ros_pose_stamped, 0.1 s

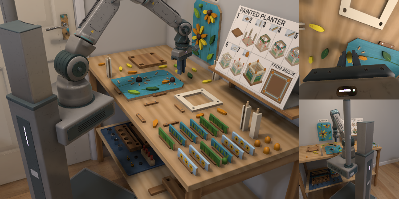R 549 -244 78, 1 0 -100, -99 12 -1, 18. Base. Camera -777 -992 739, 72 51 -48, 58 -82 -1
pose: {position: {x: 0.5487, y: -0.2437, z: 0.0783}, orientation: {x: -0.664, y: 0.747, z: -0.004, w: 0.001}}
gripper: {position: 0.0178}
base: {forward: 0.0000, left: 0.0000, turn_left: 0.000}

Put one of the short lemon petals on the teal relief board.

pose: {position: {x: 0.5347, y: -0.2366, z: 0.0762}, orientation: {x: -0.543, y: 0.840, z: -0.004, w: 0.000}}
gripper: {position: 0.0000}
